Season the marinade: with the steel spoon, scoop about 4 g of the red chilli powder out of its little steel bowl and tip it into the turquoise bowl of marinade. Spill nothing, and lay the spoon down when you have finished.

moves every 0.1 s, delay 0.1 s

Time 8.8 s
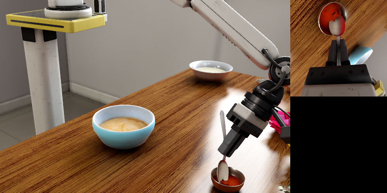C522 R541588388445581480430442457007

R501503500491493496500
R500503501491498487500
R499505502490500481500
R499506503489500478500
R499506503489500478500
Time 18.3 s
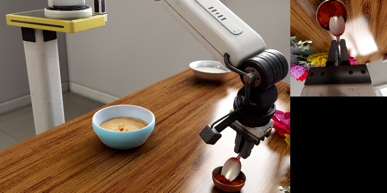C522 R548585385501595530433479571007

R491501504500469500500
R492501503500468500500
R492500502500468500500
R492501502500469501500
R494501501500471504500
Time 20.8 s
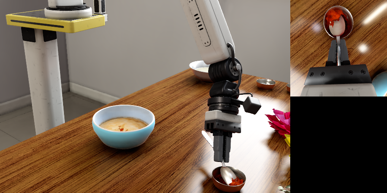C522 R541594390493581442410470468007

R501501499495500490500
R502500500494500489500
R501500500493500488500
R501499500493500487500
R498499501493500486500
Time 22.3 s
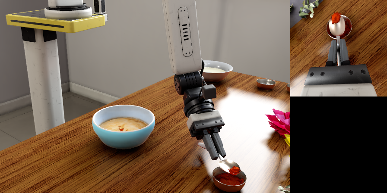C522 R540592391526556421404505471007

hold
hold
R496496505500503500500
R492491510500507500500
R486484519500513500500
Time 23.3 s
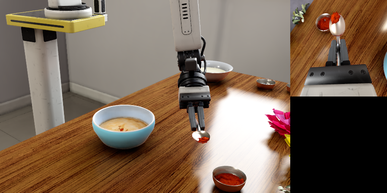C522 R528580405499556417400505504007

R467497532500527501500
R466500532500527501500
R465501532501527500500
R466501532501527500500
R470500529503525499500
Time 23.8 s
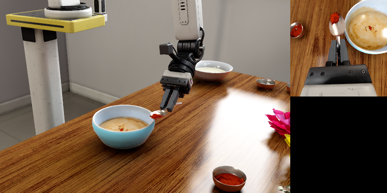C522 R511578422461557427414505550007

R474499524506521498500
R482496515513514496500
R490493505519507493500
R495491499523503491500
R497490497524501490500
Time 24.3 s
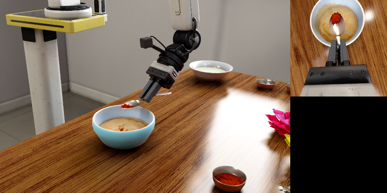C522 R499576433445570454434497575007

R498490496524500490500
R498491495524499490500
R497492494523499490500
R497493494522500490500
R498493494522500490500
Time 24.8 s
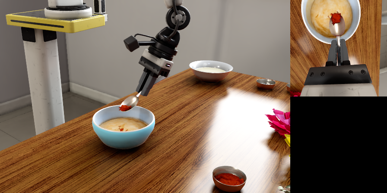C522 R498571430460591491432477569007

R498493494523499490500
R497494493524499490500
R496495492524500490500
R496495491524500490500
R496494491524499489500
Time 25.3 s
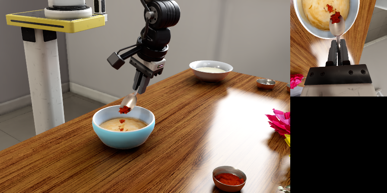C522 R496568427478593530426464557007

R497495492520499491500
R498496494514500494500
R498498497508500497500
hold
hold
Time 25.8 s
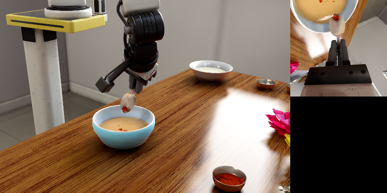C522 R495566423490581558421458545007

R500500500
hold
hold
R505499496499504500500
R511497490498510500500
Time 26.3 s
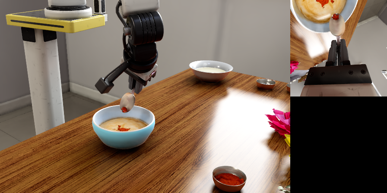C522 R495566423490581558421458544007

R520494481497520500500
R528491474495528501500
R532491469495532501500
R534491467495534501500
R534494467495535502500
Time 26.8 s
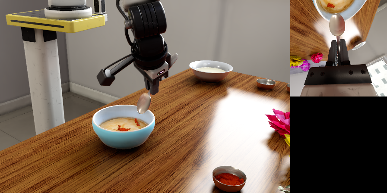C522 R506562412510585552444461574007

R534497467495535503500
R533499468495534504500
R532500468495534504500
R532503468496535504500
R532507468496535504500
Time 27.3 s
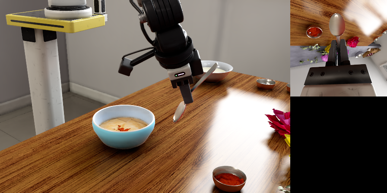C522 R524561395532590530502468595007

R532516468497535505500
R531524469498534505500
R529529471499533505500
R526530473499531505500
R519525479499524504500
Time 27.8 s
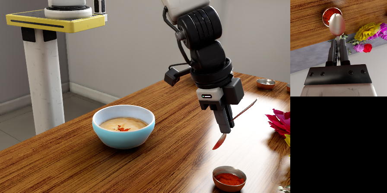C522 R541570378534594504560475576007

R513516487499516503500
R507508493499508501500
R502503498500503500500
hold
hold
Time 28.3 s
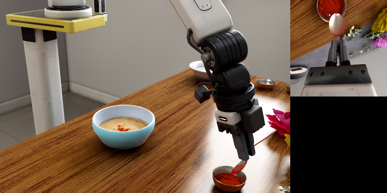C522 R547578371530595495579478558007

R500504500
R500509500
R500513500
R501512499
R500511500
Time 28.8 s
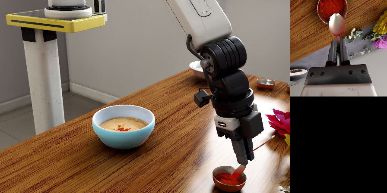C522 R547581371530595495579478558007

R500508501500499500500
R502504504500493500500
R504501507500486500500
R505500510500478500500
R505500511500472500500
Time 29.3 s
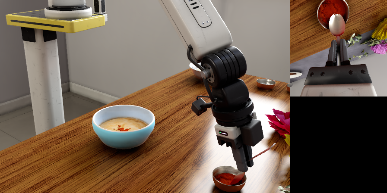C522 R548585373530595498573478565007

R504500511500469500500
R502500511500469500500
R502500510500469500500
R502500508500469500500
R501500508500469500500
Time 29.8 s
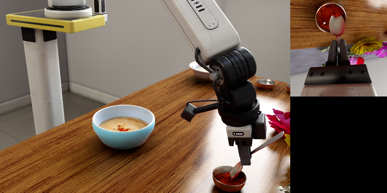C522 R550585379527595514528478594007

R499500508500468500500
R499500508500468500500
R498500507500469500500
R497500507500469500500
R496500507500469500500
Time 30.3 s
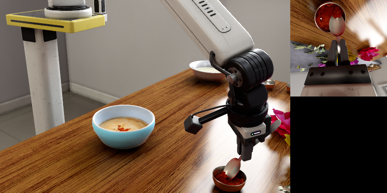C522 R549585383515595527472478593007

R496500507500469500500
R495500506500469500500
R494500505500468500500
R493500504500468500500
R493500504500469500500
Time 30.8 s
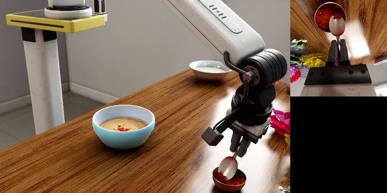C522 R547585386498595530425478563007

R493500503500469500500
R493500502500469500500
R493500501500469501500
R494500501499470504500
R495501500498472507500
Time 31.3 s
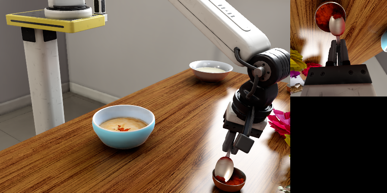C522 R543585387481595524403478512007

R497502500497475511500
R499503501495477514500
R500504502492477515500
R499504502490477514500
R498504502489477513500
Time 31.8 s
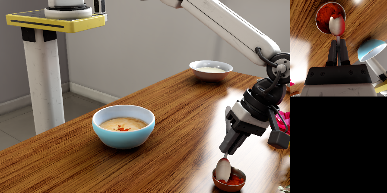C522 R542586388455589502415458470007

R499504502488478511500
R500504502490482508500
R501504501492487504500
R501503500492494496500
R500504501491498487500
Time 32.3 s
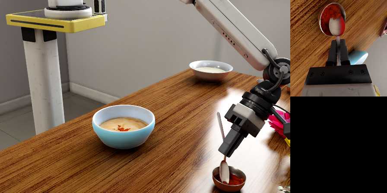C522 R541588389445578469438437453007

R499505502490500481500
R499506503489500478500
R499506503489500478500
R499506502489500479500
R499507502490501481500
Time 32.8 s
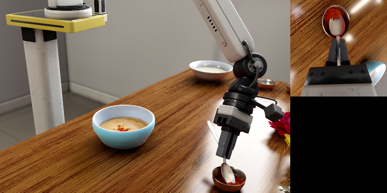C522 R541591390472583452420452463007

R501506501492501483500
R501505500493500485500
R500502500494500489500
R500501500495500491500
R501500500495500490500
